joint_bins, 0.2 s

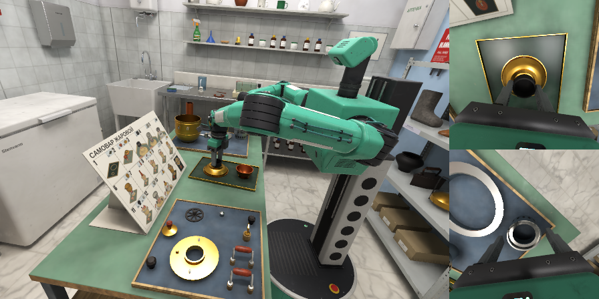R joints 100 84 -105 127 -93 85 -90, 414 -412 60, 0 0 -100, -73 -68 0, 91. L joints 105 15 -113 96 103 -70 48, 558 1 58, 0 0 -100, -47 -88 0, 47. Torso joints 536. Base. Camera 557 852 541, -3 -90 -44, -100 0 8

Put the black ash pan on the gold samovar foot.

126 128 127 128 126 126 128 212 127 128 128 128 127 129 128 86 128 128 128 128
